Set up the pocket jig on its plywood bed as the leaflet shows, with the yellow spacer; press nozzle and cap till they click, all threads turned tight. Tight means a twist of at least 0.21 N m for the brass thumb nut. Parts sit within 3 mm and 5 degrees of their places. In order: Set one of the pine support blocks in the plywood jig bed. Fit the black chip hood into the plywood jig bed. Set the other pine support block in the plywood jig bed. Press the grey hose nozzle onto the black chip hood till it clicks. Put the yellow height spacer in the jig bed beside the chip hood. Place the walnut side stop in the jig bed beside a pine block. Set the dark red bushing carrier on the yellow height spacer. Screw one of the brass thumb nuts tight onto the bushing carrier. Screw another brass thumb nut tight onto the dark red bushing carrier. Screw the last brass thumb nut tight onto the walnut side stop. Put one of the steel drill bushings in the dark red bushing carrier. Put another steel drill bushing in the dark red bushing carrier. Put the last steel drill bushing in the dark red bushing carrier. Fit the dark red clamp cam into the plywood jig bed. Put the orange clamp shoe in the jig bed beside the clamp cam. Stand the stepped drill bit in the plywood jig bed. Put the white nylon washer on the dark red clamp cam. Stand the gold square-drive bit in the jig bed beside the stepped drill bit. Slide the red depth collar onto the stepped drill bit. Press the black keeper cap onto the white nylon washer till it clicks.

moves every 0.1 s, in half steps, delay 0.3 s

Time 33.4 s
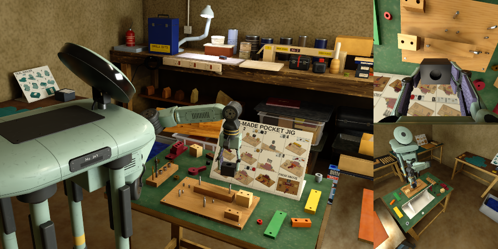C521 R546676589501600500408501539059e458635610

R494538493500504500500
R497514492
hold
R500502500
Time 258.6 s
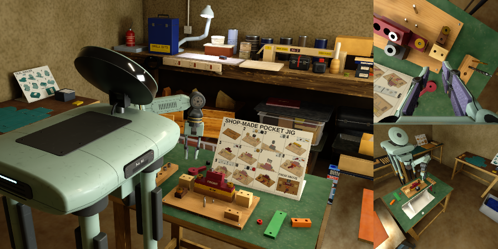C521 R503671609494599488400494499030e421627592

R427530557510482498500
R439548549510480498500
R453568538508480497500
R472572523508484497500
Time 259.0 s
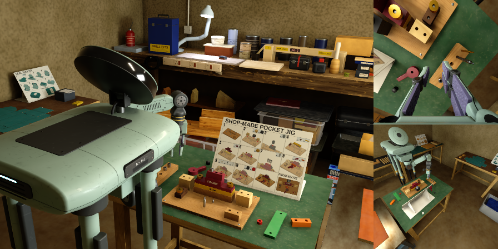C521 R486675622497600494401496484029e408630586

R487562510505490498500
R497538501503496499500
R500516500
hold
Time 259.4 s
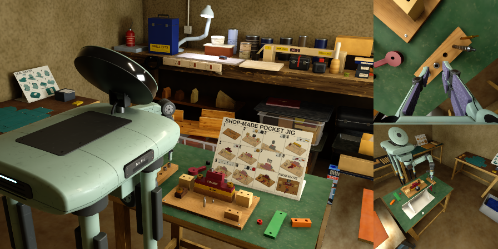C521 R479688628500600499404499473030e401638583

R500500500
hold
R500508500
R500520500502500501500
R500526500
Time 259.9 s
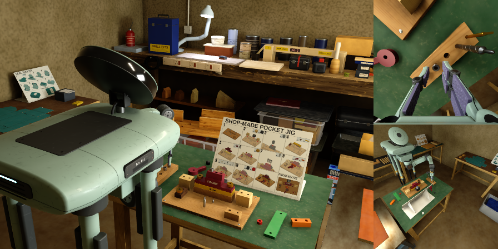C521 R479692628500600499404500472030e401639583

R500522500
R500514500
hold
hold
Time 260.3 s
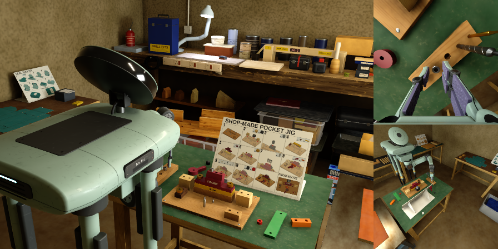C521 R479696628500600500404500472029e401641583

R500500500501500498471
hold
R500500500500500500500
hold
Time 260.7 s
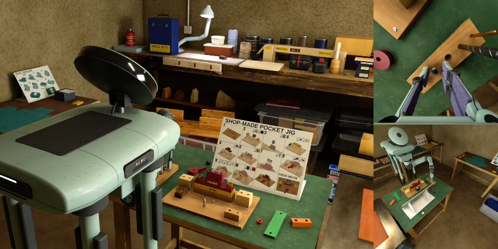C521 R479697628500600500404500472029e400641583

hold
hold
hold
hold
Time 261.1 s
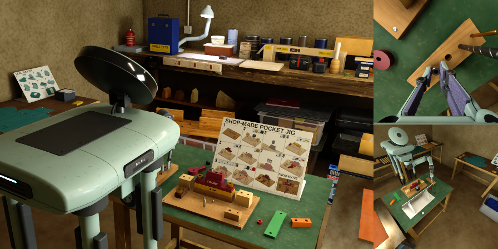C521 R479697628500600500404500472017e400641583

R500498500
R500486500
R500470500
R500462500
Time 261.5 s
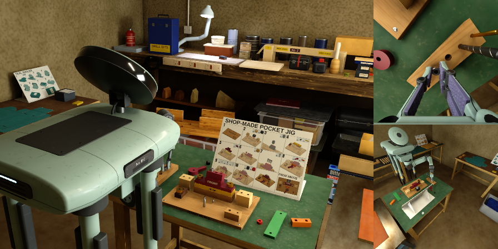C521 R479697628500600500404500472016e400641583

R503458499499496502500
R523448493497486503500
R548442486494474504500
R570448476494466504500
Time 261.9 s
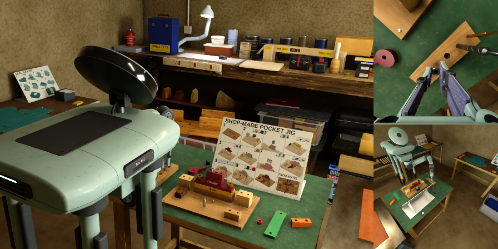C521 R479689628500600500404500471016e401637583

R585460472493466506500
R593470469493466506500
R597474469493464506500e584458528
R594476470493464506500e583478530
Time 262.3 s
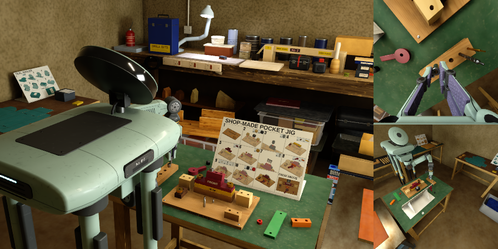C521 R490679624497600496412496453016e413628588

R595474468495464507500e588496534
R595476463495464507500
R590476459494464508500
R585472446494464508500e582496517
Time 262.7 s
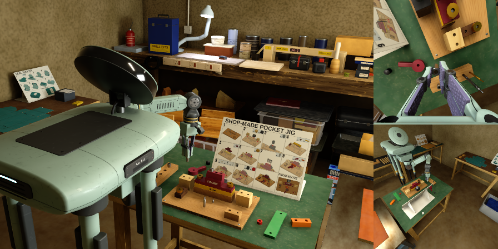C521 R511673617494599490428488432016e432623596

R573472434496464509500e569500513
R552474422496466509500e548486500
R535474411496466509500e535492500
R522482411496468509500e524498500
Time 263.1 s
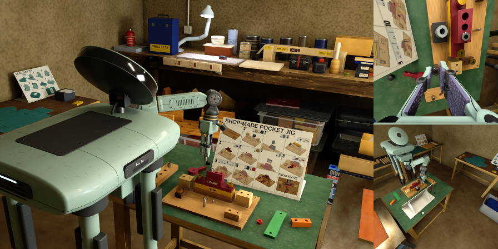C521 R532667605490598483453481414016e450621599

R514494423494472508500e518506504
R504510451495482507500e510522511
R495522481e498528514
R495518498500498500500e494518508
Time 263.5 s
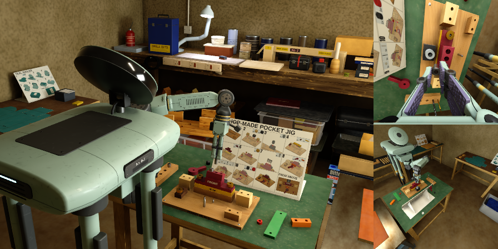C521 R537663588488597479473477407016e456619599

Re497504501
R500500500500500500500
hold
hold
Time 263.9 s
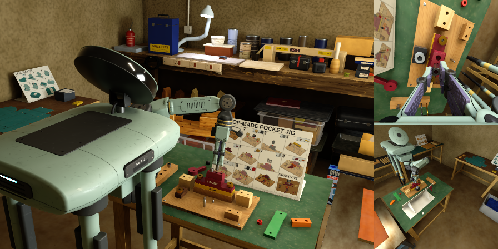C521 R537666584488597477478475406016e456623600

R498504499
R497508497
R497508497
R498506499
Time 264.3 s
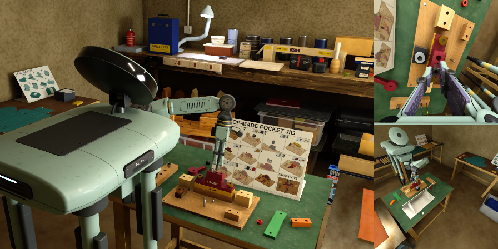C521 R537666584488597477478475406016e456623601

R498504499
hold
R500502500
R500502500
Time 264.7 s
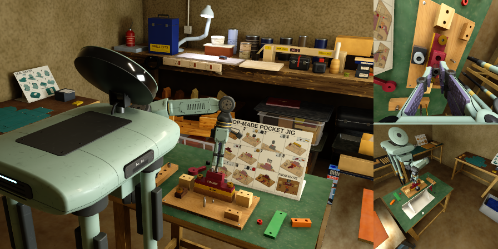C521 R537668583488596477478475406016e455624601

R498504499499502502500
R499506497
R501506498500500500500
R501506498
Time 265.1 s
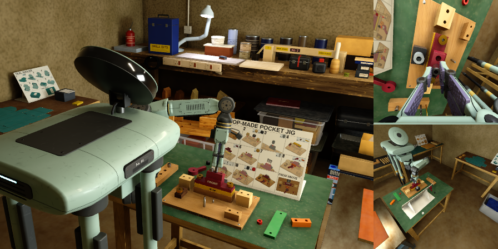C521 R537668583487596477478475406016e455624601

R498504499
hold
R500500500
hold
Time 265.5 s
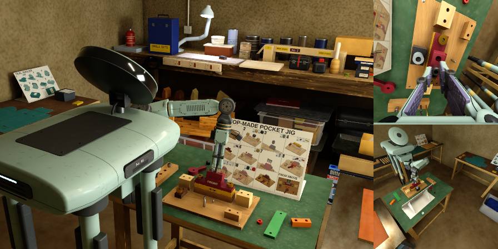C521 R536670583487596477478474406016e455625601

hold
R499508497
R498518495
R498522495
R497518497
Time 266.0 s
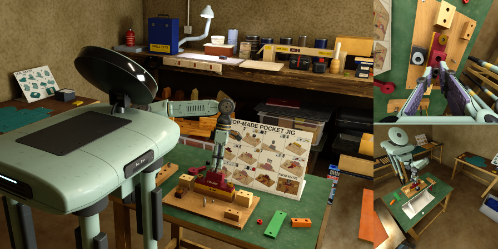C521 R536671583487596477478474406016e455625601

R499512497
hold
hold
R500502500500500500510
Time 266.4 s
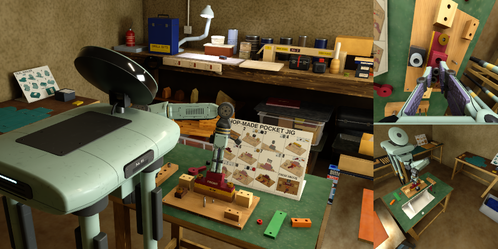C521 R536674582487596477478474406016e454626602

R500502500500500500507
hold
hold
R503486503
R505464509
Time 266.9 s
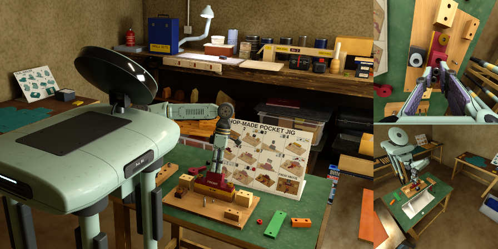C521 R536674582487596477478474406023e454626602

R489460526503500499506
R458476549505500498500
R433494569506500496500
R425506576509500495500
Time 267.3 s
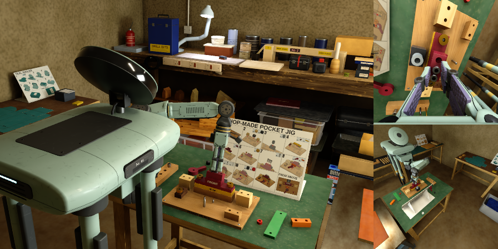C521 R536670583487596477478475406023e454624601

R425510576509500495500
R425512576509500495500
R421512579509500495500
R425512576508500497500
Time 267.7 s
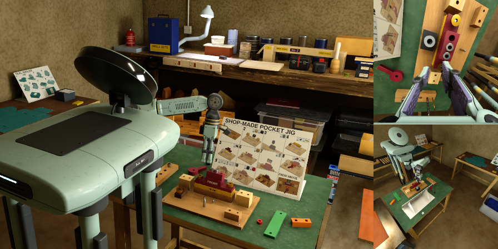C521 R522669598491598482477481405029e438627599

R425512576510500498500
R426512574511500496500
R425516576511500496500e445500471
R426524574508500497500e451488467
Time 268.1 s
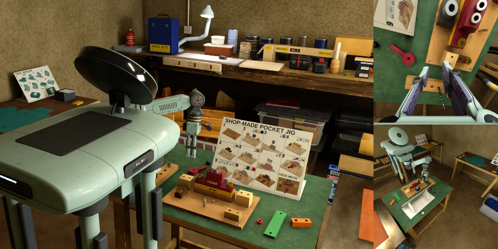C521 R504672617494599489477488403029e424632596

R433542567508500497500e455504473
R449568552509500495500
R468578534509500495500
R487568514507500499500
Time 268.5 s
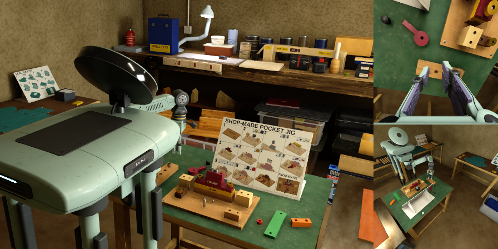C521 R488677632498600495477494403029e413633590

R498542504504500500500
R500520500
hold
hold
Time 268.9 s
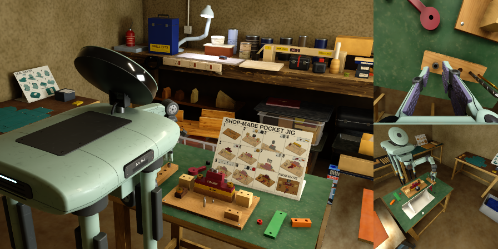C521 R484690636500600499476499403029e408640589

hold
R500512500
R498524499500502500500
R499524497
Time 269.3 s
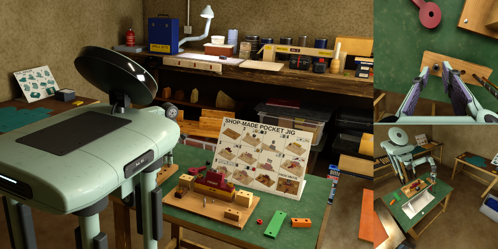C521 R484692637500600500477500403029e408640589

R501518498
hold
R500504500
hold
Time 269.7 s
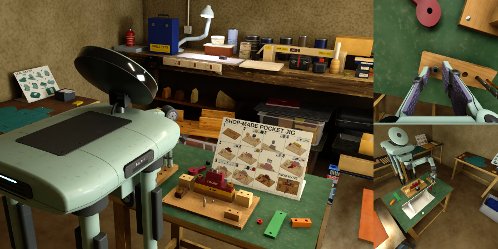C521 R483697636500600500476500403029e407642589

R500500500501500498471
hold
hold
hold
hold
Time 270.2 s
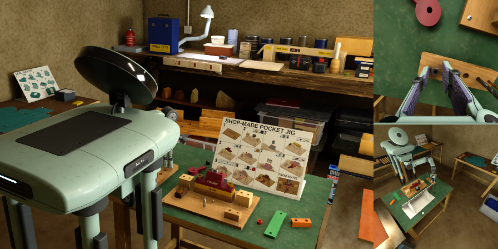C521 R483697636501600500476500403023e407643589

hold
hold
hold
R500492500
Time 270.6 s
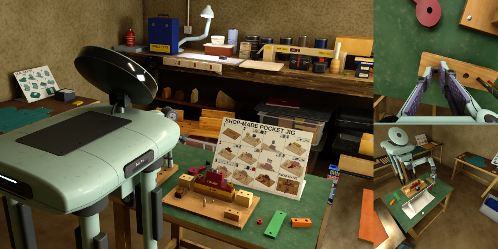C521 R483697636501600500476500403017e407643589

R500478500
R500466500
R502460501
R518456493498500504500
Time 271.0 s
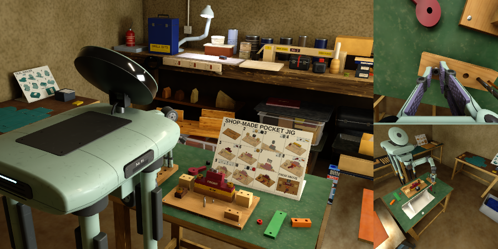C521 R483695636501600500476500403016e407642589

R547452477496500505500
R573456463494500504500
R587464456491500505500
R595470454491500505500
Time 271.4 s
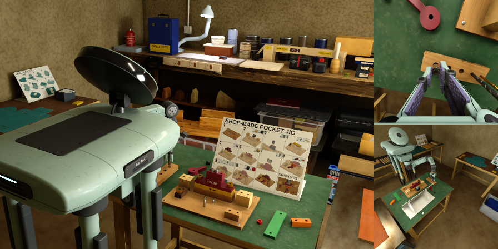C521 R486687635499600499476499403016e411636590

R597472453492498503500
R595472453492498503500
R596472451492500503500
R594472450492500503500
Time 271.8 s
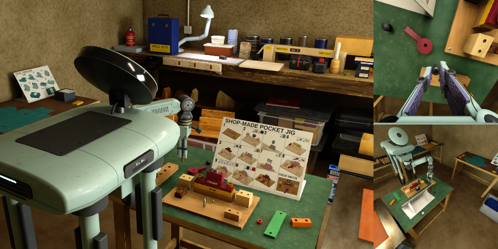C521 R505679626496600493476493403016e427631597

R593472447492500503500
R582470442492500503500
R573468429492500503500
R557470416492500503500
